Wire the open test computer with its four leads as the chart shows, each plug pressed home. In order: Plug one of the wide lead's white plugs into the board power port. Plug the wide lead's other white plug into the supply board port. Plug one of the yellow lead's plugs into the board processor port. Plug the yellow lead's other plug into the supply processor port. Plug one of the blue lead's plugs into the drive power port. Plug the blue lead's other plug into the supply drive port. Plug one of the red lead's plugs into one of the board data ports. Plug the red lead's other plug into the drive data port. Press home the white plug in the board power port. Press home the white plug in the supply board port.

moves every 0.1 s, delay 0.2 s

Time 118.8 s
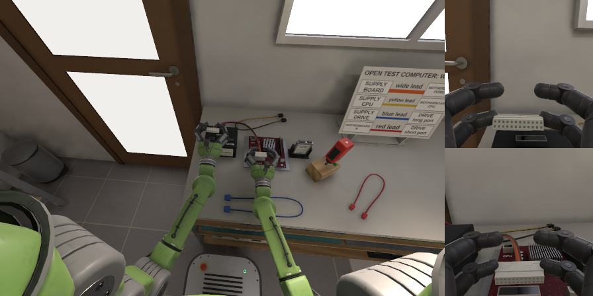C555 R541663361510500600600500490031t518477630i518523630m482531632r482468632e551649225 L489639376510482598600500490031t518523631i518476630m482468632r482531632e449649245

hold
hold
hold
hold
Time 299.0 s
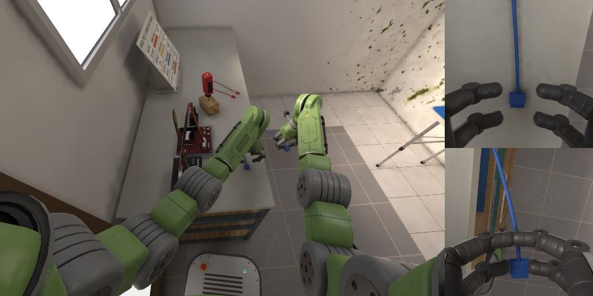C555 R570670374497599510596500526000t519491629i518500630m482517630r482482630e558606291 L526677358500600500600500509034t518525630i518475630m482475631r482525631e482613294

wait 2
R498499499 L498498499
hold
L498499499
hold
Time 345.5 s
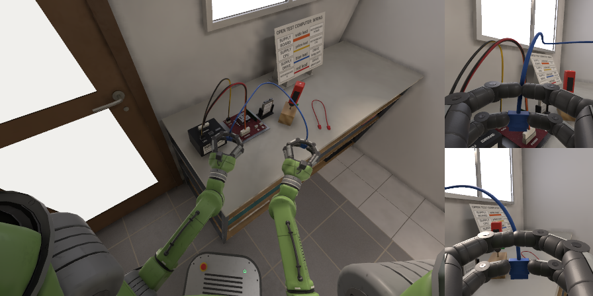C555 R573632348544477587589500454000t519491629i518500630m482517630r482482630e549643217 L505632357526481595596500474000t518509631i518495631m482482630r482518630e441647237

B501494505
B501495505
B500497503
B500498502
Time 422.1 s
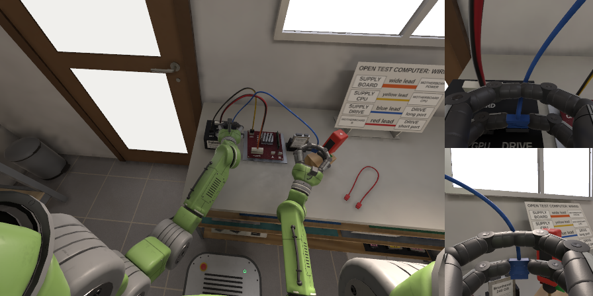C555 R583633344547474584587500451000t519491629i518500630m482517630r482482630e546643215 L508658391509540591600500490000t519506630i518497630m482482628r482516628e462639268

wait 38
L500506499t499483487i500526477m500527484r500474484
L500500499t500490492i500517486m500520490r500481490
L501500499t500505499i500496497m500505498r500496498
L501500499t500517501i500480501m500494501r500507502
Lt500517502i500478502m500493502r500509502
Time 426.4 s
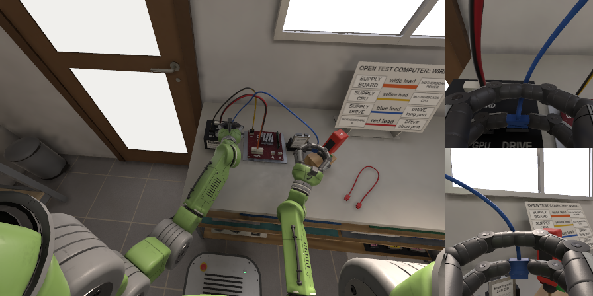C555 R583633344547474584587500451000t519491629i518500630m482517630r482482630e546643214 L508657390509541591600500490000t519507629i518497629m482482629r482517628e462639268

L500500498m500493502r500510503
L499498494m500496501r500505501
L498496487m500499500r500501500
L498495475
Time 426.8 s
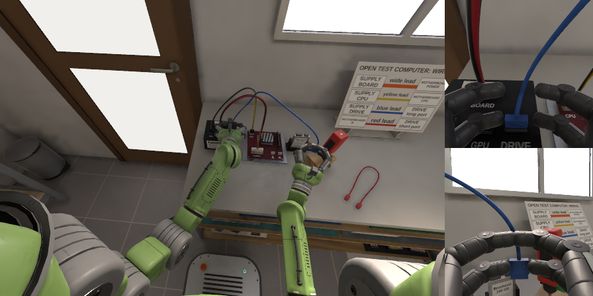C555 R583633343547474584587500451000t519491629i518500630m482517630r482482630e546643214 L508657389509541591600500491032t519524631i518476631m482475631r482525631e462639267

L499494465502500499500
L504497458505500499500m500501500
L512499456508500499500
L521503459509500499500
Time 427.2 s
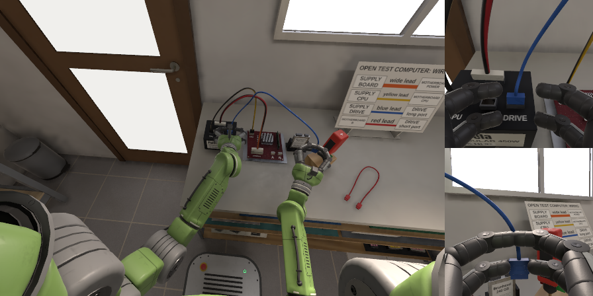C555 R583633343547474584587500451000t519491629i518500630m482517630r482482630e546643214 L507655378509539592600500490034t519525631i518475631m482474631r482526631e458640260

L529507464509500499500
L535513472507500500500
L538519479505500500500
L539521487504500500500
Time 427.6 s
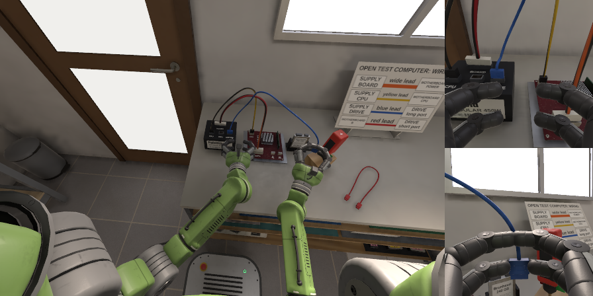C555 R583633344547474584587500451000t519491629i518500630m482517630r482482630e546643214 L517657363509528596600500490034t519525631i518475631m482475631r482526631e454643252

L538521493503500499500
L532518502503500499500
L524514508
L515510508501501500500
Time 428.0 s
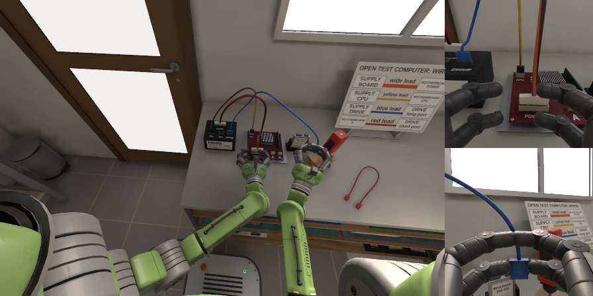C555 R583633344547474584587500451000t519491629i518500630m482517630r482482630e546643214 L533665358509523597600500491034t519525631i518475631m482475631r482526631e461644255

L508506506
L503503502
L500500500
hold
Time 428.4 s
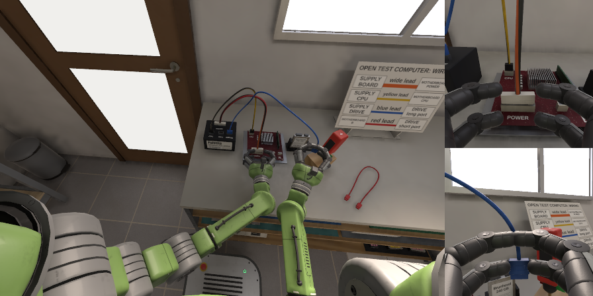C555 R583633343547474584587500451000t519491629i518500630m482517630r482482630e545643214 L539669362509521597600500491034t519525631i518475631m482475631r482526631e468643259

hold
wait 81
Lt500501500i500499500m500499500r500501500
Lt500507500i500493500m500493500r500506500
Lt500510505i500488507m500488507r500512507
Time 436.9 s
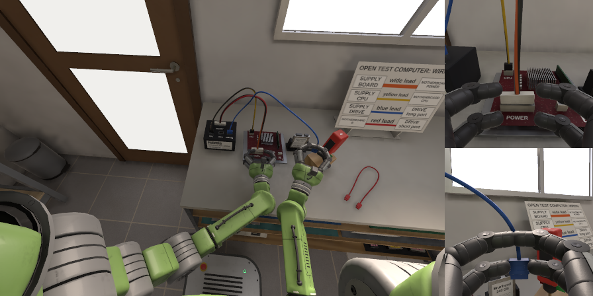C555 R583633344547474584587500451000t519491629i518500630m482517630r482482630e546643214 L539669362509521597600500490034t519525631i518475631m482475631r482526631e469643260

Lt500512510i500488510m500487510r500512510
Li500492508
hold
hold
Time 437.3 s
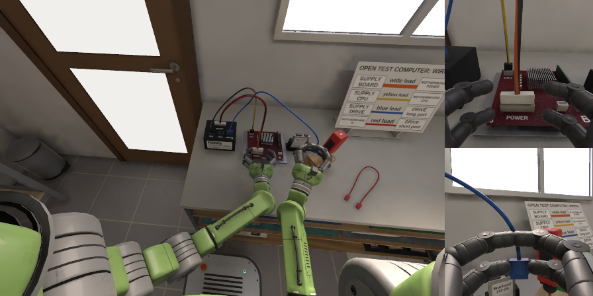C555 R583633344547474584587500451000t519491629i518500630m482517630r482482630e546643214 L539669362509521597600500490059t519537639i518462639m482462639r482538639e469643260

Lt500502500
Lt500501499
hold
hold
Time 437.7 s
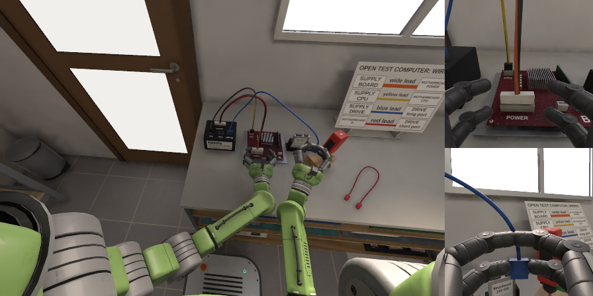C555 R583633344547474584587500451000t519491629i518500630m482517630r482482630e546643214 L539669362509521597600500490063t519540641i518461641m482460641r482539641e469643260

L500499500501500500500
L500500501
L500501504501500500500
L499502506502500500500
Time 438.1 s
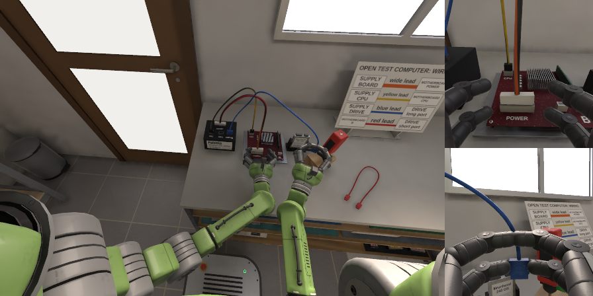C555 R583633344547474584587500451000t519491629i518500630m482517630r482482630e546643214 L539669362509521597600500490063t519540640i518461641m482460641r482539641e469643260

L500502509
L500503512502500499500
L500503513
L500503514501500500500
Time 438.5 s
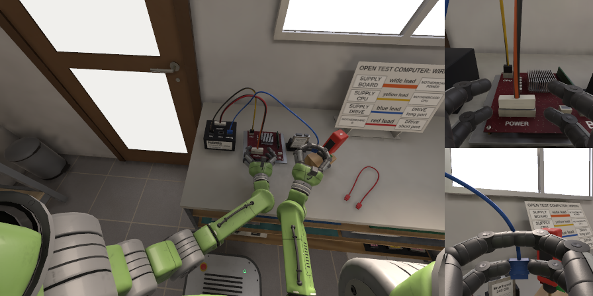C555 R583633344547474584587500451000t519491629i518500630m482517630r482482630e546643214 L539670365509519598600500490063t519540640i518461641m482460641r482539641e470643261

L500502513
L500501511
L500500508
L500500505
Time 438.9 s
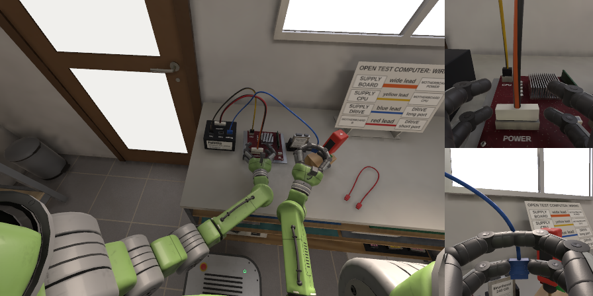C555 R583633343547474584587500451000t519491629i518500630m482517630r482482630e546643214 L539672371509517598600500491063t519540640i518461641m482460641r482539641e473642265

hold
L499499500
hold
hold
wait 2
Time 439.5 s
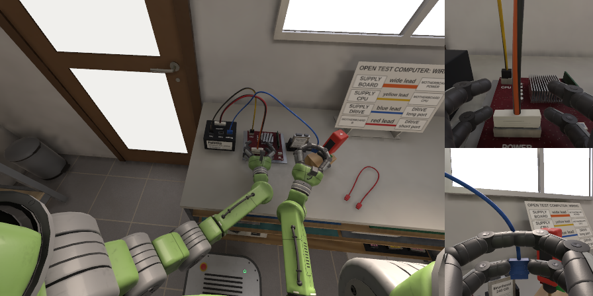C555 R583633344547474584587500451000t519491629i518500630m482517630r482482630e546643214 L540672373509518598600500491063t519540640i518461641m482460641r482539641e474641266

Lt500499500i500500499m500501499r500500499
Lt500495495i500506492m500506492r500494492
Lt500488490i500511490m500512490r500489490
Li500511492m500511492r500489492
Lt500494496i500509497m500498502r500501500
Lt500497499i500503499r500502501
Lt500498500i500503500
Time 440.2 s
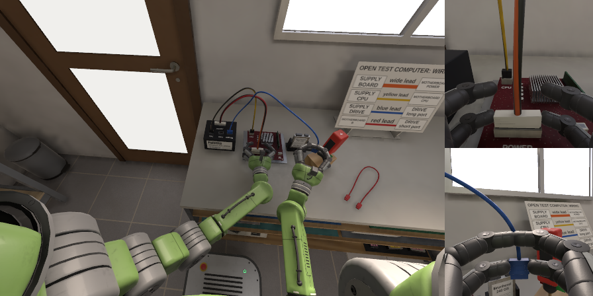C555 R583633343547474584587500451000t519491629i518500630m482517630r482482630e546643214 L540672373509517598600500491042t519529632i518471632m482466633r482532633e475641266

Lt500497500i500502500
Lt500505503i500502499m500502499r500499499
Lt500496498i500511496m500519490r500482493
Lt500497499i500501500m500503496r500498497
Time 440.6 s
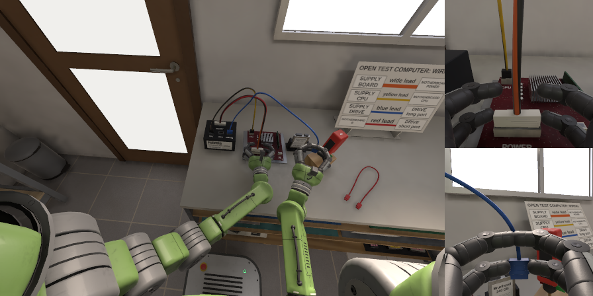C555 R583633343547474584587500451000t519491629i518500630m482517630r482482630e546643214 L540672373509517598600500491034t519526631i518475631m482463637r482534634e474641267

Lt500495497i500504499m500506499r500495499
Lt500491496i500512494m500520495r500482494
Lt500484491i500523485m500533487r500470486
Lt500485492i500522485m500536483r500468483
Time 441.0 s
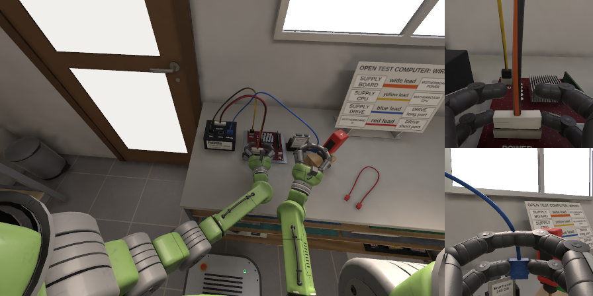C555 R583633343547474584587500451000t519491629i518500630m482517630r482482630e546643214 L540672373509517598600500490027t519523630i518480629m482465634r482532632e474641266

Lt500490496i500516491m500535479r500467481
Lt499493497i500514493m500532480r500469482
Lt499492497r500468482
Lt500493497i500512494m500529483r500470485
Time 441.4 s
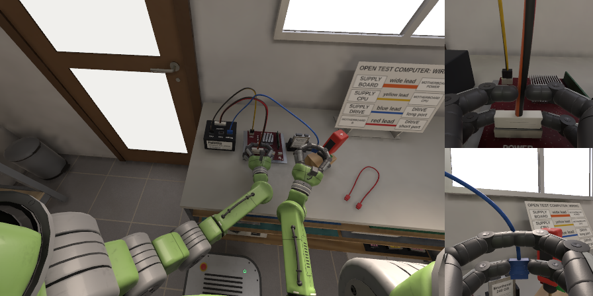C555 R583633343547474584587500451000t519491629i518500630m482517630r482482630e546643214 L540672373509517598600500491005t519513625i518491624m482468634r482531631e475641266

Lt500496499i500509496m500524487r500475489
L500499498t500499500i500505499m500519490r500480492
Lt500501501i500502500m500516493r500484494
Lt500503501i500499501m500513494r500487495
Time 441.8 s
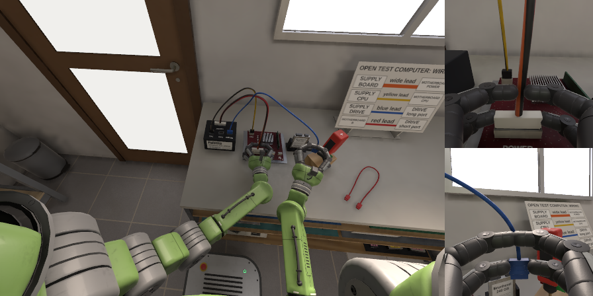C555 R583633343547474584587500451000t519491629i518500630m482517630r482482630e546643214 L540672373509517598600500490005t518512627i518491626m482468633r482531631e474641266

Lt500504502i500497502m500511496r500489497
Lt500504502i500496502m500509496r500490497
Lt500509502i500484504m500511497r500490499
L499499499500500500500i500482504m500514496r500489498
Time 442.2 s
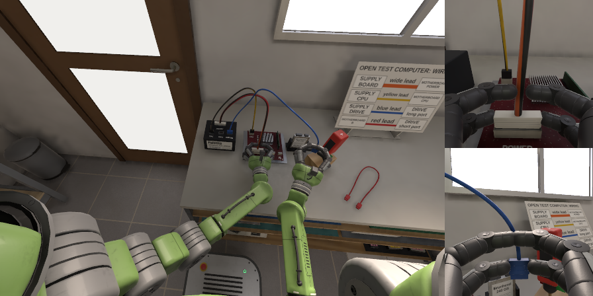C555 R583633343547474584587500451000t519491629i518500630m482517630r482482630e546643214 L540672373509517598600500490009t518515628i518490627m482467633r482532632e475641266

Lt500505501m500516496r500488498
Li500497501m500518495r500486497
Li500502500m500519494r500485496
Li500504500m500520493r500483496
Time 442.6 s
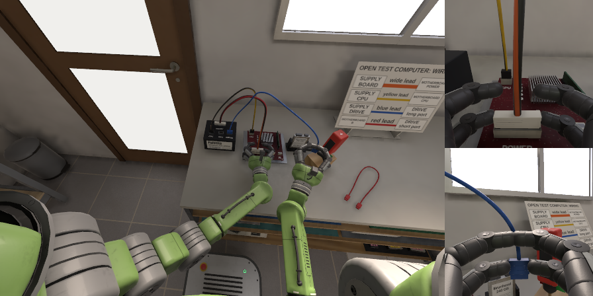C555 R583633343547474584587500451000t519491629i518500630m482517630r482482630e546643214 L540672373510517598599501490034t518523630i518474631m482467633r482531632e474641266

Lm500522492r500482495
Lm500523491r500480494
Lm500524490r500479493
Lm500526489r500478493
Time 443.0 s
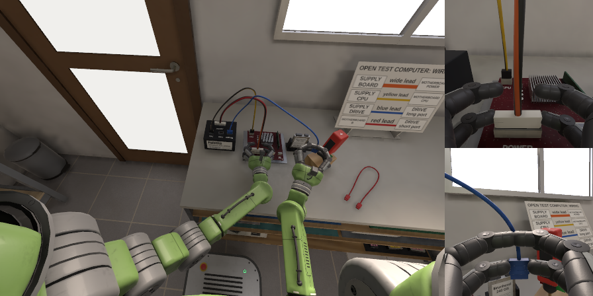C555 R583633343547474584587500451000t519491629i518500630m482517630r482482630e546643214 L540672373510517598599500490031t518524631i518476631m482467633r482531633e474641266

Lm500527488r500477492
Lm500528487r500476491
Lm500529485r500474490
Lm500530484r500473489
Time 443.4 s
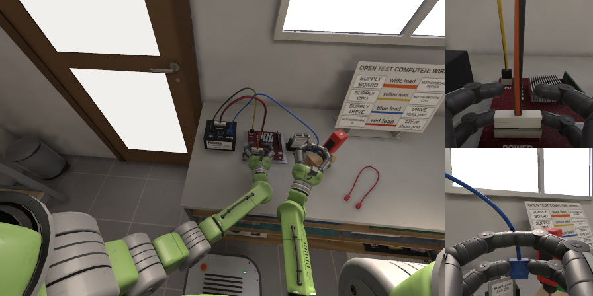C555 R583633343547474584587500451000t519491629i518500630m482517630r482482630e546643214 L540672373510517598599500490031t518523631i518477631m482468633r482531632e474641266

Lm500531484r500472489
Lm500532483r500471488
Lm500533482r500470487
Lm500534481r500469486
Lm500535480r500468485
Lr500467484
Lr500466483
hold
Lr500466482
hold
Lr500466481
hold
Lr500466481
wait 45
L499500498
L499502498501500500500
L499504498
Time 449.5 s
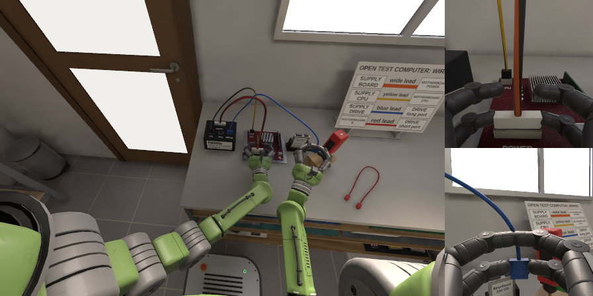C555 R583633343547474584587500451000t519491629i518500630m482517630r482482630e546643214 L540672373510517598600500490031t518523631i518477631m482468633r482531632e474641266

L499507498501500500500
L499509498501500500500
L499512497501500500500
L499514497
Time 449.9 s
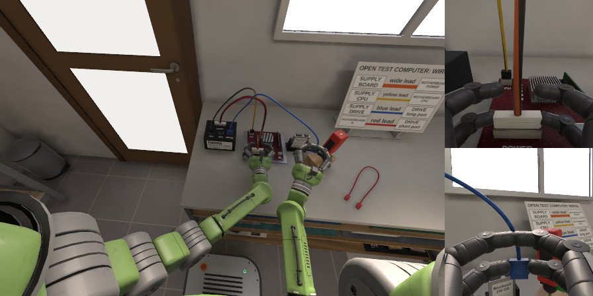C555 R583633344547474584587500451000t519491629i518500630m482517630r482482630e546643214 L540672374510515598599500490031t518523631i518477631m482468633r482530631e475641267

L498516498500500500500
L498517498
L498518498
L498518498
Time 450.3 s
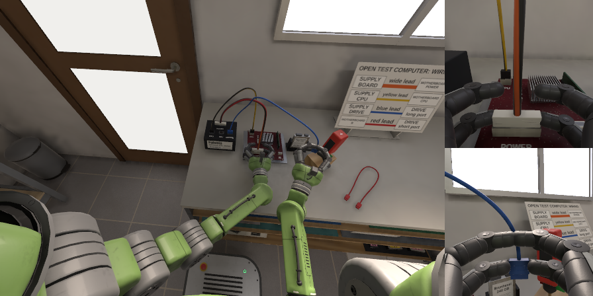C555 R583633344547474584587500451000t519491629i518500630m482517630r482482630e546643215 L541673374510513599599500490031t518523631i518477631m482467632r482530631e476641268

L497518498
hold
hold
hold
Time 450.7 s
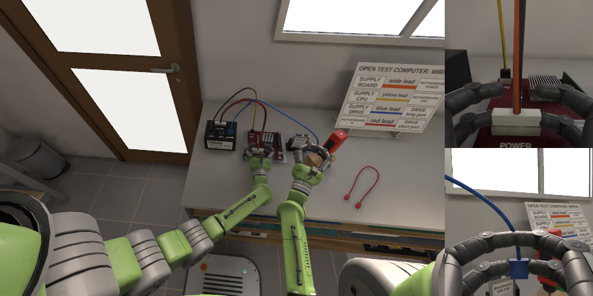C555 R583633344547474584587500451000t519491629i518500630m482517630r482482630e546643215 L541673375510513599599500490031t518523631i518477631m482466632r482529630e477641269

hold
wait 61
L498511498
L499507499
L499503499
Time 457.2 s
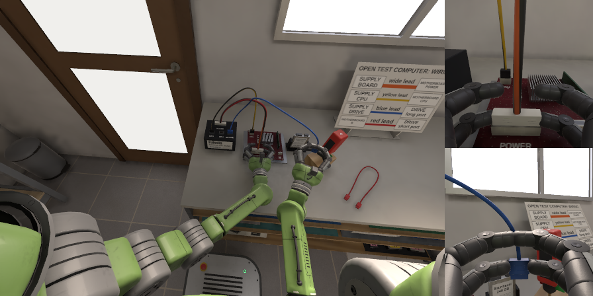C555 R583633344547474584587500451000t519491629i518500630m482517630r482482630e546643215 L541673375510513599599499490031t518523631i518477631m482466632r482529630e477641269

L499500499
L500499499
L500498499
L500497499
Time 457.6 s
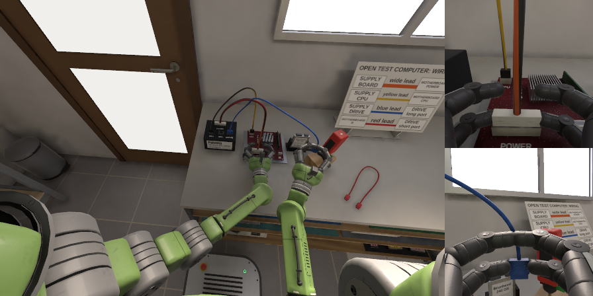C555 R583633344547474584587500451000t519491629i518500630m482517630r482482630e546643214 L540673374510514598599500490031t518523631i518477631m482467632r482529630e475641267

L500496499
hold
L500496499
hold
hold
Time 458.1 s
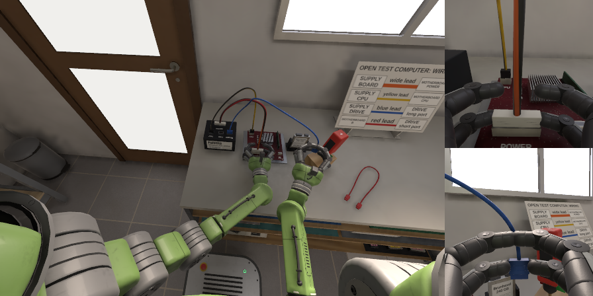C555 R583633343547474584587500451000t519491629i518500630m482517630r482482630e546643214 L540673373510514598600500490031t518523631i518477631m482467633r482530631e475641266

hold
hold
hold
hold
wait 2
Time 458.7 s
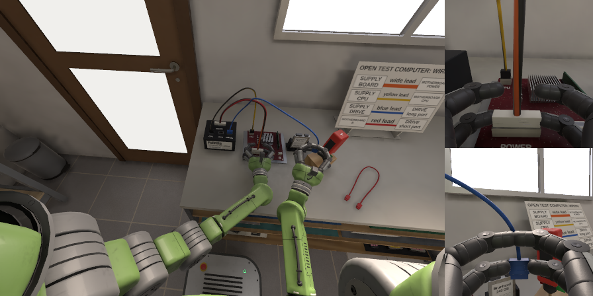C555 R583633343547474584587500451000t519491629i518500630m482517630r482482630e545643213 L540673373510514599599500490031t518523631i518477631m482467633r482530631e475641266

hold
hold
hold
hold
hold
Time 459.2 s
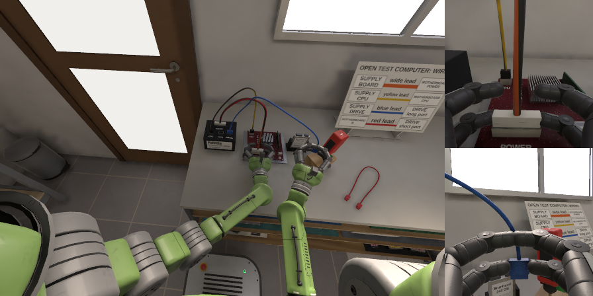C555 R583633343547474584587500451000t519491629i518500630m482517630r482482630e545643213 L540673373510514599599500490031t518523631i518477631m482467633r482530631e475641266

hold
hold
hold
hold
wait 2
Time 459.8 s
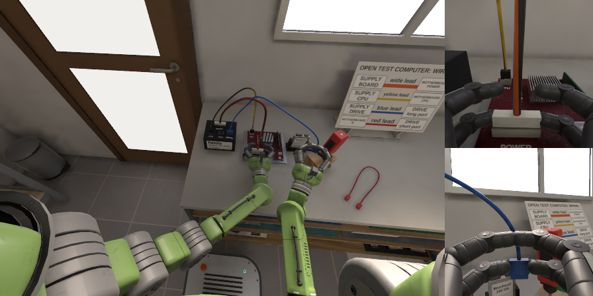C555 R583633343547474584587500451000t519491629i518500630m482517630r482482630e545643213 L540673373510514599599500490031t518523631i518477631m482467633r482530631e475641266

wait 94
L499499499t500506500i500494500m500532483r500472485
L499501499t500511503i500488504m500529489r500475491
Lt500513509i500484511m500528501r500475500
Lt500511511i500488511m500526504r500476503
Lm500524504r500481507
L499502502t500503503m500523501r500484504
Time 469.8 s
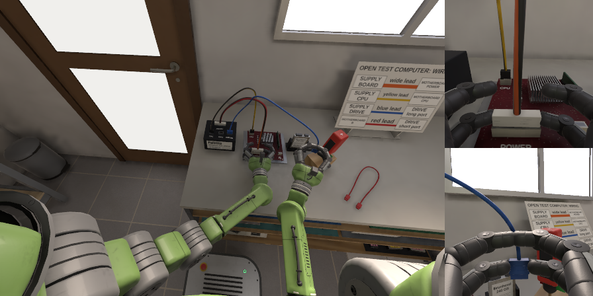C555 R583633343547474584587500451000t519491629i518500630m482517630r482482630e546643214 L540673373510513599599500490052t518534635i518465636m482466635r482530633e475641267

L499502501m500522499r500486503
L498501497m500521498r500488501
L497498487t500500499m500519497r500490500
L494494477t500501500m500518496r500492498
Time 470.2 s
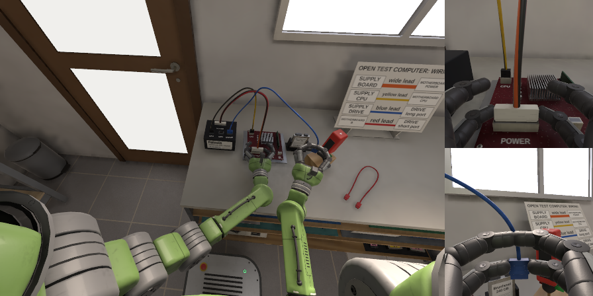C555 R583633344547474584587500451000t519491629i518500630m482517630r482482630e546643215 L540672372510514599600500490065t518540643i518459643m482465644r482530644e475642267

R498499500500499500500 L487489470498500501500m500516495r500493497
R496499501500498500500 L480485468495501501500m500513495r500494496
R494499505501496500500 L474483472492502501500m500493499r500508498
R492501512501494500500 L472483478491503501500m500482501r500514499
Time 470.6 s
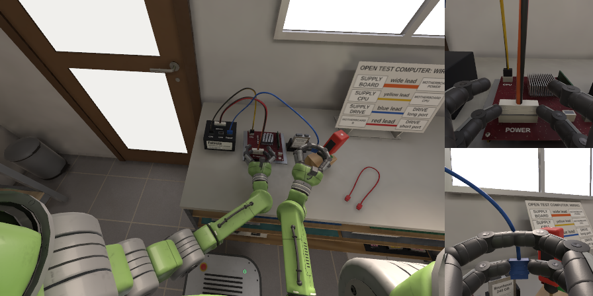C555 R582634343547475585587500451000t519491629i518500630m482517630r482482630e545643213 L538669364510515598599500490066t518541642i518459643m482477643r482527644e469643259

R491503517500492499500 L473483482491505501500m500482502r500513500
R492504519500492499500 L475482483491506502500m500487501r500508500
R494503519500492500500 L477480482491507502500r500504500
R495503518500491500500 L479479482492508502500
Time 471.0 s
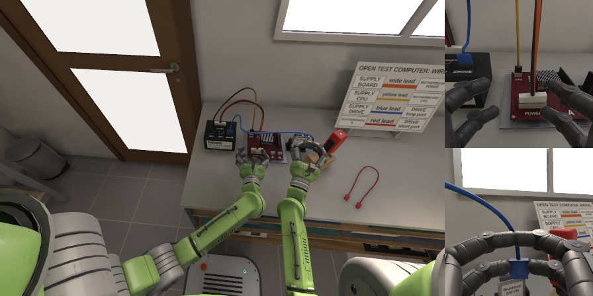C555 R580634349540474588591500458000t519491629i518500630m482517630r482482630e546645218 L529661356515526595599499485066t518541643i518459643m482465642r482537643e456644252

R498503517499491500500 L482481485493507502500
R500504517499491500500 L486484488495505501500
R502504518498491501500 L491489492497504501500
R503505519497492501500 L494493495498502501500
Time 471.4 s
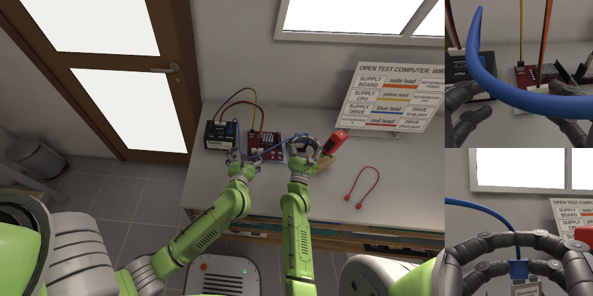C555 R578636357529473592595500470000t519491629i518500630m482517630r482482630e545647224 L520653348524537590597500474066t518541643i518459643m482459643r482540643e446641244

R503506520497493501500
R502506521497493501500 L499498499500500500500
R502507521497493501500
R503508521497494500500
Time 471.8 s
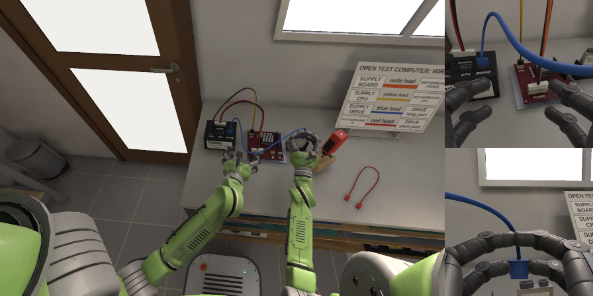C555 R579638365519476595598500480000t519491629i518500630m482517630r482482630e546649231 L518650346527541587596500471066t518541643i518459643m482459643r482540643e443639242

R507510520
R510509518
R511508513499500500500
R510506510498500499500
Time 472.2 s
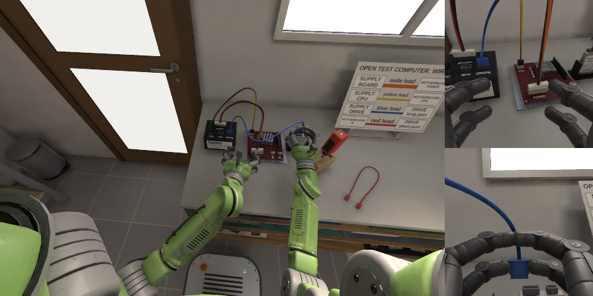C555 R581642374512479597599499488000t519491629i518500630m482517630r482482630e549648240 L518650346527540587596500470066t518541643i518459643m482459643r482540643e443639242

R507504505
R504502503
hold
hold
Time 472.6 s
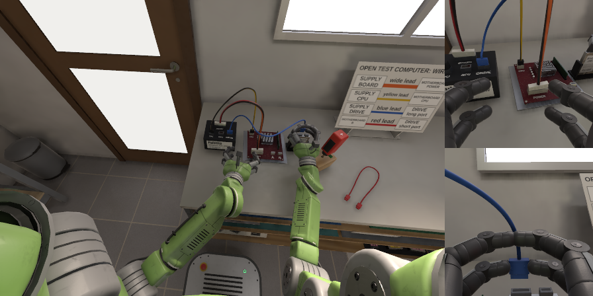C555 R585645379512481597599498488000t519491629i518500630m482517630r482482630e551647246 L518650346527540587596500471066t518541643i518459643m482459643r482540643e443639242

hold
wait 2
R499498499
hold
hold
